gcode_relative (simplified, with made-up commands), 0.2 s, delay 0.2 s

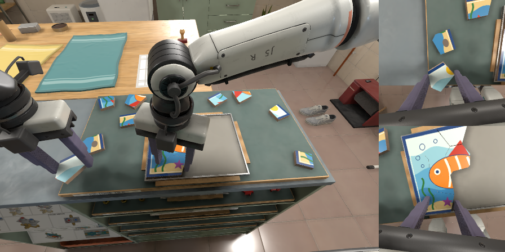R 357 16 48, 2 6 -100, -32 -95 -7, 62. L 357 247 75, 0 0 -100, 13 -99 0, 64. Base. Head -5 50. Camera 147 -6 437, 64 -5 -77, -8 -100 0

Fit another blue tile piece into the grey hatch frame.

T1 G91 G1 X16.5 Y-36.7 Z6.5 A-0.4 B0.4 C-4.9 S62.5
T2 G91 G1 X15.0 Y-36.0 Z-2.2 A0.2 B-0.1 C-3.2 S61.4
